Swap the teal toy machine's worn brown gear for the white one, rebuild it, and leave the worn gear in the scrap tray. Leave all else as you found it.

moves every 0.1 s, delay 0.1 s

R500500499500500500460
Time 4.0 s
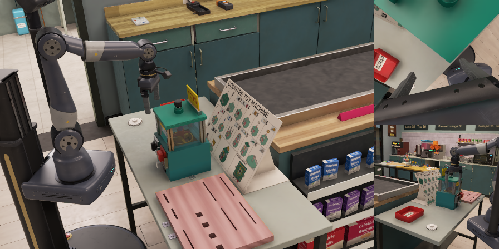C530 R452695633500600499478499403110e377614605

R500497499500500500460
R499493499500500500460
R499486499500500500461
R499479500
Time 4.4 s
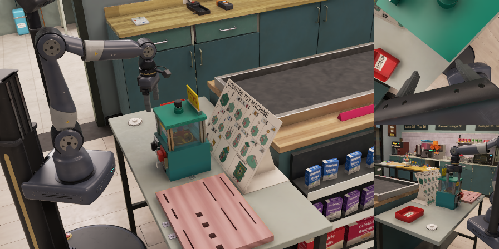C530 R452692633500600499478499403082e376614605

R500479500
R500484499
R500492499
R499496499
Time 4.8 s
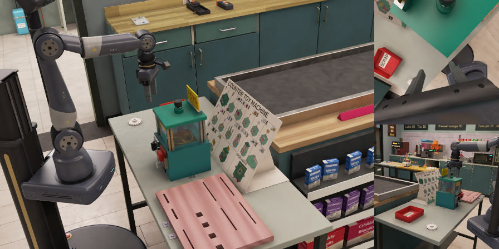C530 R452686633500600499477499403061e375614605

hold
hold
hold
B501497505
B504491518
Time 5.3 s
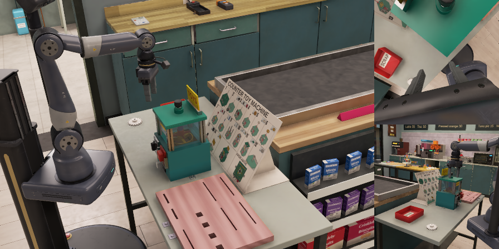C530 R452685633500600499478499402061e375614604

B509483535
B513475550
B515470560
R500500499 B516467566
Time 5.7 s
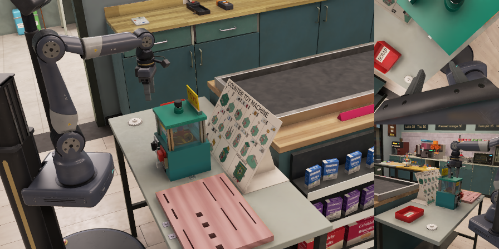C530 R450685635500600499492499400061e378614596

B516469564
B515472557
B512477548
B508484533
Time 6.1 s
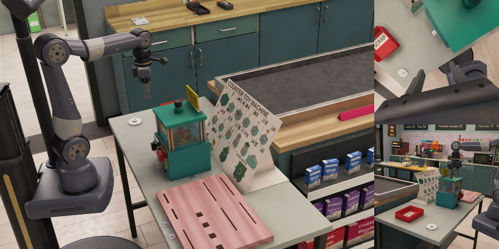C530 R448685638500600499509499400061e383614586

B504493515
hold
hold
hold
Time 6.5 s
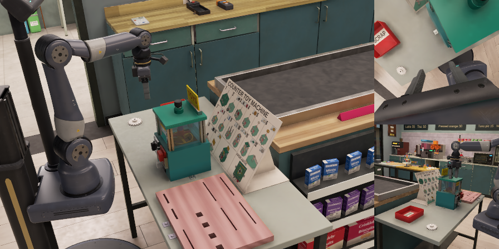C530 R448685639500600499512499401061e384614585

hold
R504497496500501500492
R508493493500503500500
R511491491500507500500
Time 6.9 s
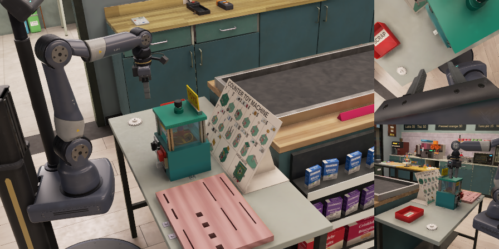C530 R449684637500600499510499400053e384614585

R513490489500512500500
R514490488500515500500
R514490489500517500500
R515491489500518500500
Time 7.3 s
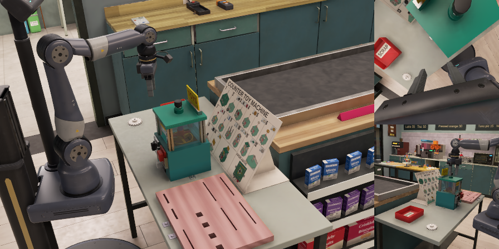C530 R455680633500600499489499401053e386614586

R515491488500518500500
R514491488500518500500
R514491489500517499500
R515491488500518499500
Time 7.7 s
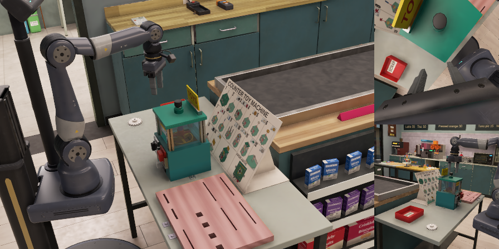C530 R461676628500600499463499407053e388614587

R514491488500518500500
R515491488500518500500
R515492488500517500500
R514493488500517500500
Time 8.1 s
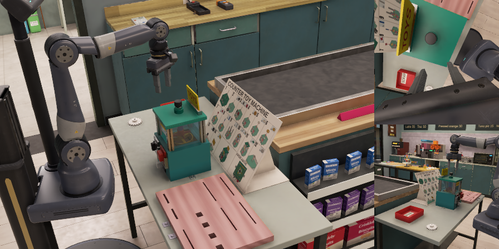C530 R467672622499600499439499421053e391615587

R515492488500518500500
R515493488500517500500
R515494488500517499500
R515495488500516499500
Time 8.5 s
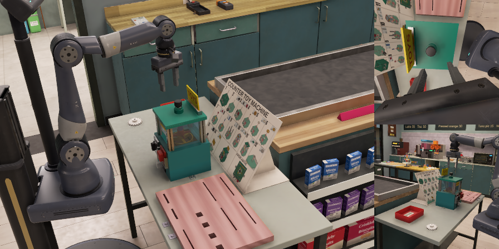C530 R474669617500600500420500440053e395615588

R515497488500513500500
R512501490500508500500
R508504493500504500500
R503503496
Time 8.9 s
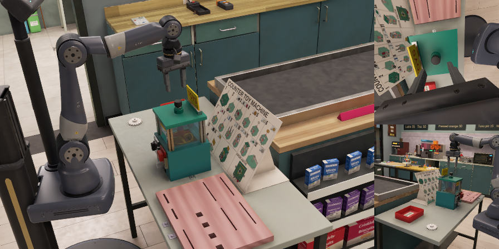C530 R479670613500600500413500451053e399616588

hold
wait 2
R500500500
hold
R500503500500500500492
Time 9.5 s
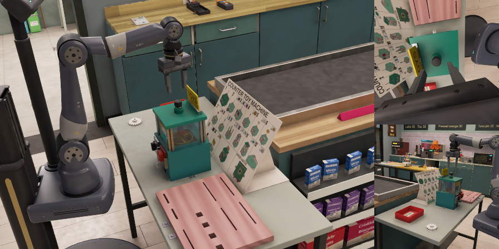C530 R479670613500600499413499451053e399616588

R499509500
R500519500
R500529500
R500530500
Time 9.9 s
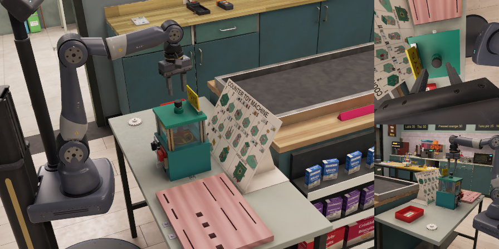C530 R479676613500600499413499451045e399616589

R499523500
R499513500
R500505499
hold
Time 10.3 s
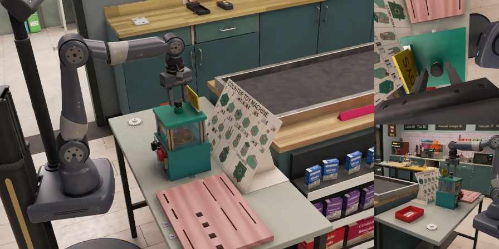C530 R479685613500600499413499451045e400616589

hold
R499499500500500500473
hold
hold
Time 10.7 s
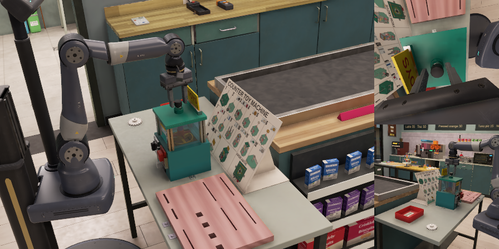C530 R479685613500600499413499451037e400616589

hold
hold
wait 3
R501500499500497499500
R501500499500491499500
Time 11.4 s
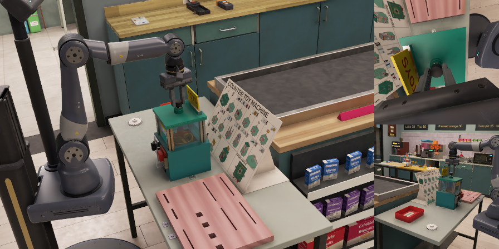C530 R479685613499600499413499451029e400616589

R501499499500474499500
R501499499500458500500
R501499500500449500500
R501499500500449499500
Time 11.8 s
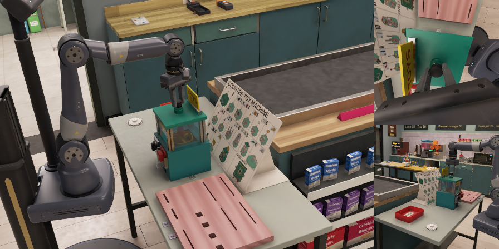C530 R479685613499600499443499418029e400616589

R501499500500448499500
R501499499500448500500
R501499499500448500500
R501499500500448499500
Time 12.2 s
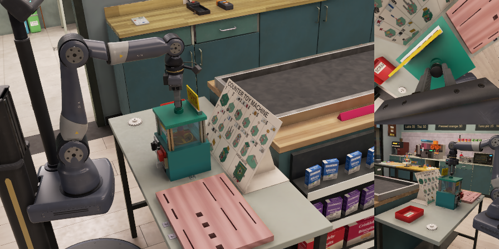C530 R479685613499600499516499401029e400616589

R501499500500447499500
R501499500500448500500
R501499500500449500500
R501499500500448499500
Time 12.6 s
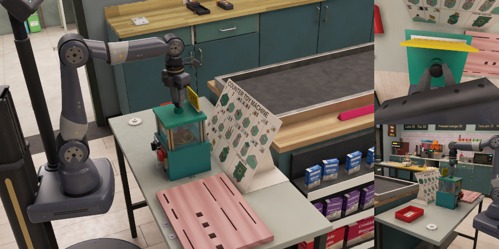C530 R479685613499600499581500441029e400616589

R501499500501448499500
R501499500501447500500
R501499500500448500500
R501499500500447500500
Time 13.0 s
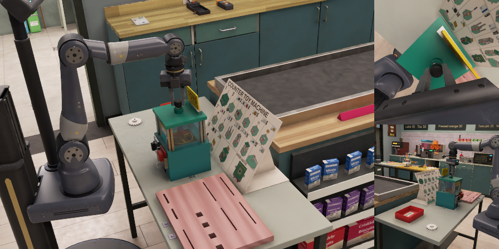C530 R479685613500600499599501515029e400616589

R501499500500449500500
R501499500500448500500
R501499500500449500500
R501499500500448500500
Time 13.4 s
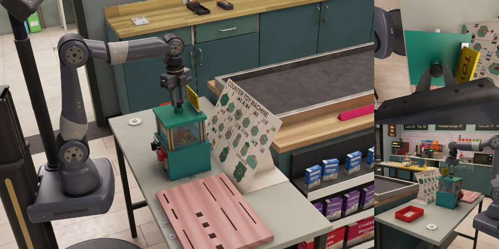C530 R479685613500600499560501580029e400616589

R501499500500448500500
R501499500500452500500
R501499500500469500500
hold
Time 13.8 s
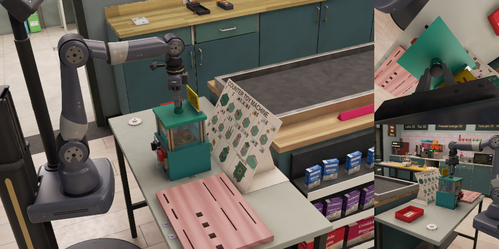C530 R479685613499600499494501600029e400616589

hold
hold
R501499500500502499510
R501499500500508499508
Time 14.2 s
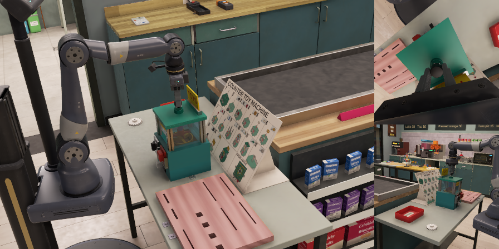C530 R479685613499600499491501600029e400616589

R501499500500526500500
R501499500500543500500
R501499500500552499500
R501499500500552499500
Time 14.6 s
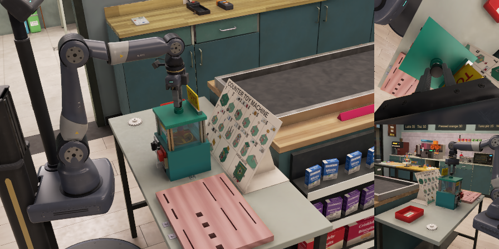C530 R479685613500600499544501590036e400616589

R499500499500553500500
R499500499500553500500
R499500499500552500500
R500500499501551500500
